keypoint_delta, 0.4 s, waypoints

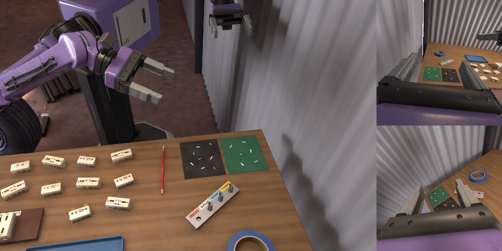R -62 418 533, 92 30 -25, -31 15 -94, 70. L 132 434 821, 8 7 -99, -100 4 -8, 94. Camera 707, 0 72 70, 100 1 0

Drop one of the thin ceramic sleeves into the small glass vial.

R602624556463561395388544439 L500500500
